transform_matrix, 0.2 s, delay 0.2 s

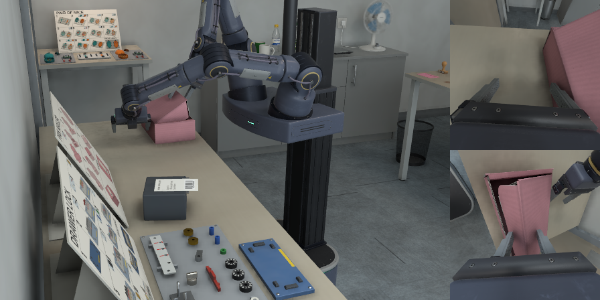R 385 -134 136, 40 -28 -87, 88 -16 45, 49. L 570 -155 40, -21 -68 -71, -96 29 1, 109. Base. Camera 1228 1613 659, -48 -80 -35, -86 51 1
right matrix: 0.268 0.877 0.398 0.385 0.946 -0.160 -0.283 -0.134 -0.185 0.452 -0.872 0.136; gripper: 0.049
left matrix: -0.199 -0.958 -0.208 0.570 -0.677 0.287 -0.677 -0.155 0.709 0.006 -0.706 0.040; gripper: 0.109
base: 0.000 0.000 0.000

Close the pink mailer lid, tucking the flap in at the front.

right matrix: 0.299 0.802 0.517 0.380 0.939 -0.150 -0.310 -0.133 -0.171 0.578 -0.798 0.117; gripper: 0.052
left matrix: -0.200 -0.958 -0.207 0.570 -0.677 0.288 -0.677 -0.155 0.708 0.004 -0.706 0.040; gripper: 0.110
